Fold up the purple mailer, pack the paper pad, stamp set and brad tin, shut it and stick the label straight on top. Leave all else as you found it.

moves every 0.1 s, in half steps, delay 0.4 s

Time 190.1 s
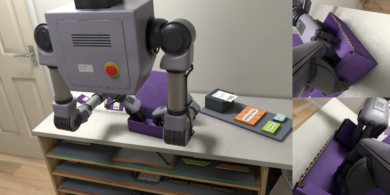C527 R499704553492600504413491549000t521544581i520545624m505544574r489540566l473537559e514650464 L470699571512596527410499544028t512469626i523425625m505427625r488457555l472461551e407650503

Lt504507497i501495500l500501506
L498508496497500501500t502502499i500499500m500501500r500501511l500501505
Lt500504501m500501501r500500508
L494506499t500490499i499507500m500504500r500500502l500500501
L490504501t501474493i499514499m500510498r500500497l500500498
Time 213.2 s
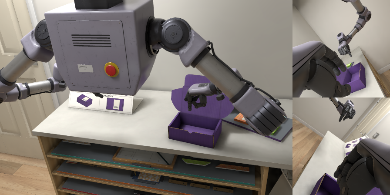C527 R530655520464592518417460538000t521544580i520547624m505544574r489540566l473537559e574615426 L440643542556582487421557520028t515475624i522432625m505431625r489460566l473462559e340612501

hold
R499500502
hold
hold
Ri500501500
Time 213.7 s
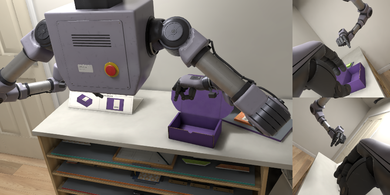C527 R519643516448582523424443533000t521544580i520547624m505544574r489540566l473537559e574612422 L440643542556582487420557520028t515475624i522432625m505431625r489460566l473462559e340612501

Rt500501508i501509503
Rt498492529i503528505
Rt495468542i504541504
Rt495449532i505546498
Rt496456513i503534495
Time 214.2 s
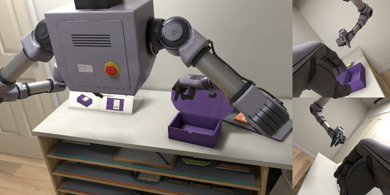C527 R519643516448582523425443533000t521544581i520546624m505544574r489540566l473537559e573613422 L440643542556582487420557520028t515475624i522432625m505431625r489460566l473462559e340612501

Rt499474500
hold
Rt500496499
hold
B501500500
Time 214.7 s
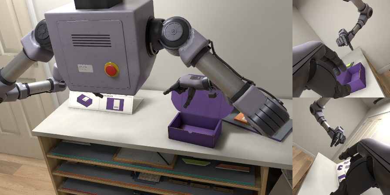C527 R519643516448582523425443533066t515492624i525601626m505544574r489540566l473537559e573613422 L440643542556582487420557520028t515475624i522432625m505431625r489460566l473462559e340612501

B509498500
B524494500
B538489500
B546487501
B543488501
B533492500
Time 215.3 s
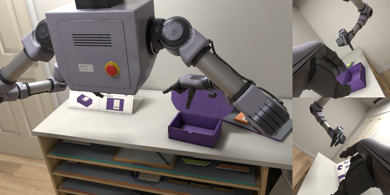C527 R521643519448582523425443533070t515488623i526602625m505544574r489540566l473537559e576613426 L441644545556582486420557519028t515475624i522432625m505431625r489460566l473462559e342612504

B516496500
hold
hold
hold
hold
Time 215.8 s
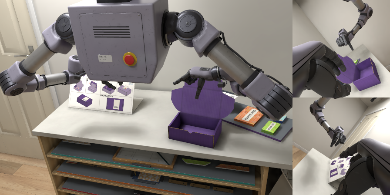C527 R532643537448582523425443532070t515488623i526602625m505544574r489540566l473537559e587613443 L453643563556582487421557520028t515475624i522432625m505431625r489460566l473462559e353612521

hold
R539528493492500498500
R580554488486500496500
R605564482485502493500
R606558480485504493500
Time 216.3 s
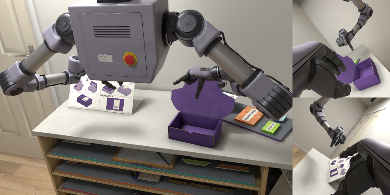C527 R532643535448582523425443532070t515488623i526602625m505544574r489540566l473537559e586613442 L452643562556582487420557519028t515475624i522432625m505431625r489460566l473462559e353612520

R607550481486504492500
R612544482489506491500
R615536481492506490500
R616528479493506489500
R615520484495506485500
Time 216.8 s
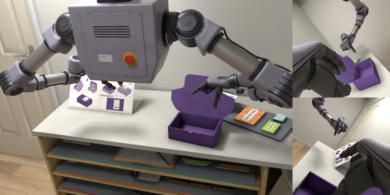C527 R556657531452587513423451541070t515488623i526602625m505544574r489540566l473537559e596602444 L452643562556582487420557519028t515475624i522432625m505431625r489460566l473462559e353612520

R617516489496508484500
R617510492499508483500
R615504495500508481500
R617502501498508476500
R613506510498510473500
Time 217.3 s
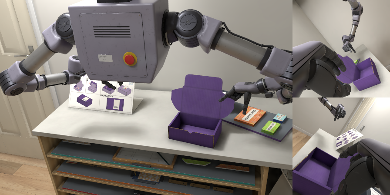C527 R588664527462592511421462548070t515488623i526602625m505544574r489540566l473537559e603592449 L452643562556582487421557519028t515475624i522432625m505431625r489460566l473462559e353612520

R599520534495512474500
R576536560491514473500
R546542589487516478500
R529538609485516482500
R512526622485514486500
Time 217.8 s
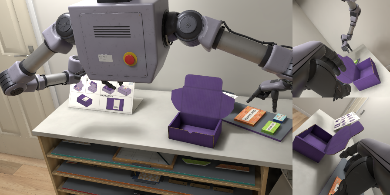C527 R618667529483598513419479555070t515488623i526602625m505544574r489540566l473537559e604596455 L453643562556582487420557519028t515475624i522432625m505431625r489460566l473462559e353612520

R502512620486514489500
R498502583491510492500
hold
R501500503499500497500
hold
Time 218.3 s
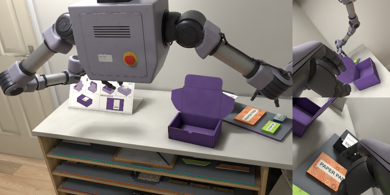C527 R626675556498600502426497567070t515488623i526603625m505544574r489540566l473537559e599616482 L452643562556582487420557519028t515475624i522432625m505431625r489460566l473462559e353612520

hold
R473514514
R449532525500498500500
R448552527503498502500
R468564518504498505500
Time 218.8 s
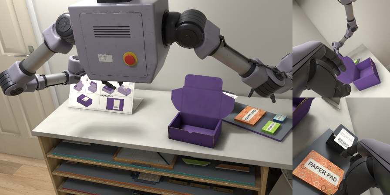C527 R626675560500600500427500568070t515488623i526603625m505544574r489540566l473537559e598617486 L452643562556582487420557519028t515475624i522432625m505431625r489460566l473462559e353612520

R491568504506500506500
R500568500509500508500
R505560496509500508500
R504548498509500508500
R496530502
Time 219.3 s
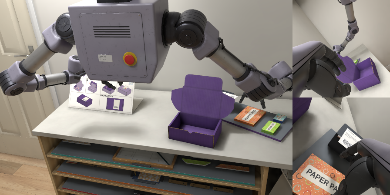C527 R617688565497600503426496567070t515488623i526603625m505544574r489540566l473537559e592624490 L452643562556582487420557519028t515475624i522432625m505431625r489460566l473462559e353612520

R491514506
R493508508494500494500
R497508505489500491500
R496510502488500488500
R496510502490500489500
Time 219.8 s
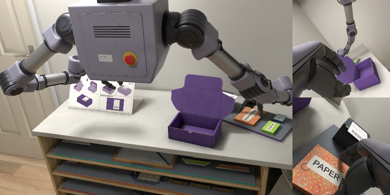C527 R616699565491599508427488567071t515487623i526603625m505544574r489540566l473537559e589626497 L452643562556582487420557519028t515475624i522432625m505431625r489460566l473462559e353612520

Rt499503501
hold
Ri500502499
R500502500t500504501i500502499
Rt500506502i500497501
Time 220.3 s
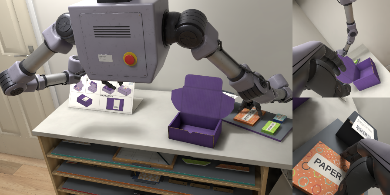C527 R616701566500600500426500567073t515485622i526603625m505544574r489540566l473537559e588627497 L452643562556582487420557519028t515475624i522432625m505431625r489460566l473462559e353612520

Rt500514504i499488503m500500498r500500498l500501498
Rt500522505i498480504m500500497r500500497l500500497
Rt500526505i498477504m500500497r500500497
Ri498479503m500500497r500500497l500500498
Ri499480503m500500497r500500497l500500498
R501500498t501525505i499480503m500500497r500500497l500500498
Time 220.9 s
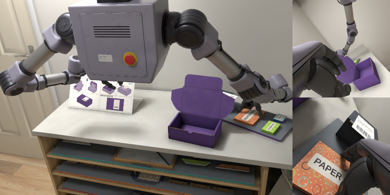C527 R616701566499600500426499567071t515486623i525601626m505544573r489540565l473538558e588627497 L452643562556582487420557519028t515475624i522432625m505431625r489460566l473462559e353612520

R501478498
R502452497499500497500i499481503m500500497r500501497l500501498
R510426492
R519410484501502498500i499482503m500500497r500501498l500501498
R526404473503504499500
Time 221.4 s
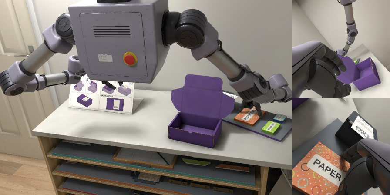C527 R615701566499600500426499568070t514486622i525599626m505544568r489541560l473537555e588627497 L452643562556582487420557519028t515475624i522432625m505431625r489460566l473462559e353612520

R526406465503504499500t504526505i499482503m500501498r500501499l500501498
R518408459
R507408462
R491406464498496503500
R481414470497494505500
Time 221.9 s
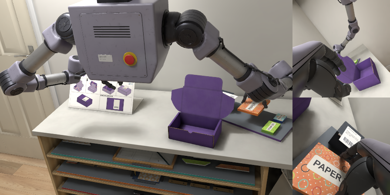C527 R620679561502600501428500569070t513487622i525599626m505544564r488542557l473539552e597619481 L452643562556582487420557519028t515475624i522432625m505431625r489460566l473462559e353612520

R485448482
R494480494
hold
hold
B499501499
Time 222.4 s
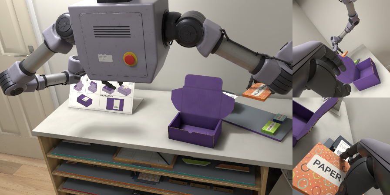C527 R619656552501600500426500567070t514486622i525599626m505545563r488543556l472539551e605603468 L452643562556582487421557519028t515475624i522432625m505431625r489460566l473462559e353612520

B496506493
B492515480
B486527466
B480539452
B476547443
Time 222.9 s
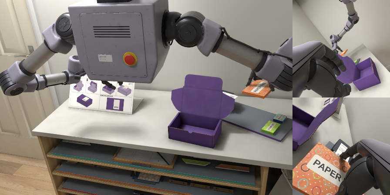C527 R618655552500600500426500568070t514486622i525599626m505545563r488543556l472539551e604603467 L452643562556582487421557520028t515475624i522432625m505431625r489460566l473462559e352612520

B474554434
B472557430
B471559427
B472557429
R500500500 B474553434
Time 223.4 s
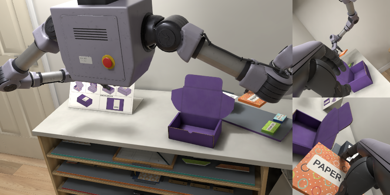C527 R605655526500600500438500578070t514486622i525599626m505545563r488543556l472539551e574603442 L443643562553582478425557532028t515475624i522432625m505431625r489460566l473462559e336612539

B477548441
B481538452
B486527465
B491516479
Rt504527505i499483503m500500499l500501500
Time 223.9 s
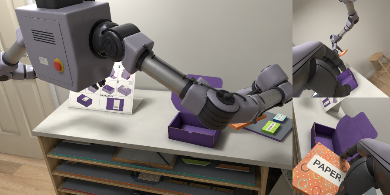C527 R579655492500600501458499591070t514486622i525599626m505545563r488543556l472539551e534603419 L429643565546582466434557549028t515475624i522432625m505431625r489460566l473462559e321612565

hold
hold
hold
hold
hold
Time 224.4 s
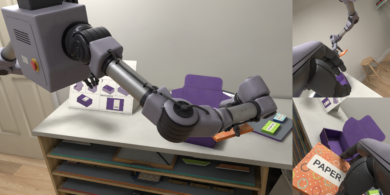C527 R563656478500600500468500595070t515487623i525599626m505545563r488543556l472540551e511603411 L423643568542582461440557556028t515475624i522432625m505431625r489460566l473462559e316612579

R482526526493508503500
R463554553487518506500t502526505
R454566572487524506500
R457556574487526502500
R462548578491528499500
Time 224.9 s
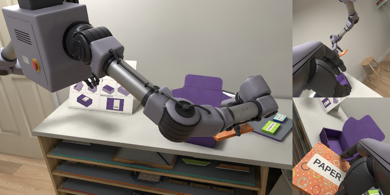C527 R564655478500600500468500595070t515487623i525600626m505545562r488543556l472540551e511603411 L423643567542582461440557556028t515475624i522432625m505431625r489460566l473462559e316612579

R464542586494530499500
R465534591495532497500
R469524593499534495500
R474514597503536495500
R477508599506538494500
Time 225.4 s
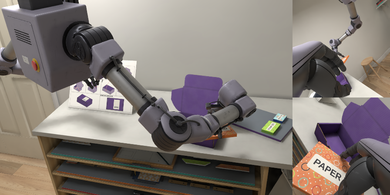C527 R552671497495599489491510599070t515487623i525600626m505545562r488543556l472540551e504623424 L423643567542582461440557556028t515475624i522432625m505431625r489460566l473462559e316612579

R484498600510540492500
R486498597512540491500
R489518575511532493500
R493540554510524495500
R496534526
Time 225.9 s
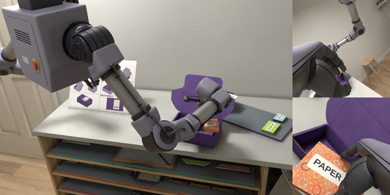C527 R545676523496600492525509597070t515488623i525600626m505545562r488543556l472540551e495636441 L423643567542582461440557556028t515475624i522432625m505431625r489460566l473462559e316612579

R499514506
hold
hold
R498530499500500500500
R500558500
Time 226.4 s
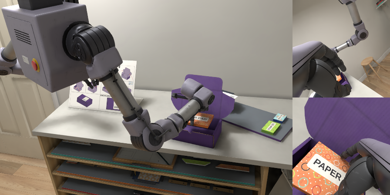C527 R542682538500600500545500589070t515488623i525600626m505545562r488543556l472540551e488642451 L423643567542582461440557556028t515475624i522432625m505431625r489460566l473462559e316612579

R497574501
R498570499
R498560499
R500546500
R502530501
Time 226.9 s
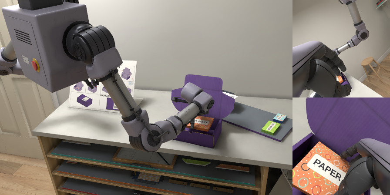C527 R543690538500600500545500589070t515488623i525600626m505545562r488543556l472540551e485644452 L423643567542582461440557556028t515475624i522432625m505431625r489460566l473462559e316612579

R500524500
R500514500
hold
hold
Rt500499500i501504499
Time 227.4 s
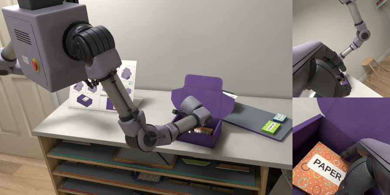C527 R543703538500600500545500589070t515487623i525600626m505545562r488543556l472540551e483645455 L423643567542582461440557556028t515475624i522432625m505431625r489460566l473462559e316612579

Ri501507498
Rt500499500i501508497
hold
R500502500t500499500i500502499
Ri500501500
Ri500499500
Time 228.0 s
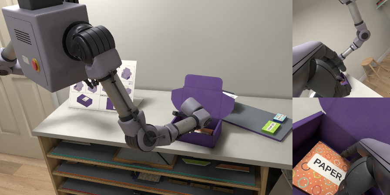C527 R542704538500600500545500589074t514485622i526604625m505545562r488543556l472540551e483645455 L423643567542582461440557556028t515475624i522432625m505431625r489460566l473462559e316612579

hold
Ri500496501
Rt500499500
hold
Ri500496501
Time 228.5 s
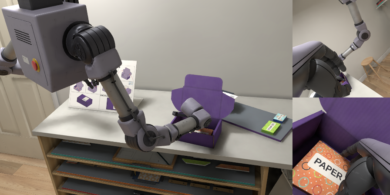C527 R543704538500600500545500589075t514484622i526604625m505545562r488543556l472540551e482645455 L423643567542582461440557556028t515475624i522432625m505431625r489460566l473462559e316612579

R499500497
R499492497t500499500
R498484499i500496502
R500478500i500496501
R502480501i500496501
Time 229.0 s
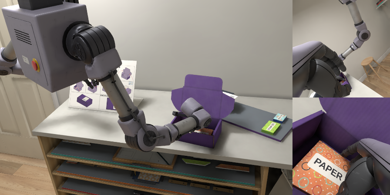C527 R543704538500600500545500589075t514483621i526602625m505545562r488543556l472540551e482645455 L423643567542582461440557556028t515475624i522432625m505431625r489460566l473462559e316612579

R502488501i500496501
Ri500499501
Ri501505499
R500500500i501509497
Ri501507498
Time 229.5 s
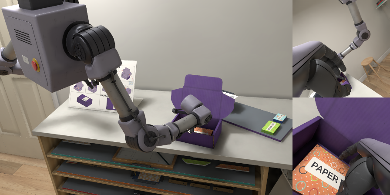C527 R543700538500600500545500589072t514483621i525596627m505545562r488543556l472540551e483645454 L423643567542582461440557556028t515475624i522432625m505431625r489460566l473462559e316612579

Ri501506498
Ri501505498
Ri501505498
Ri501504499
hold
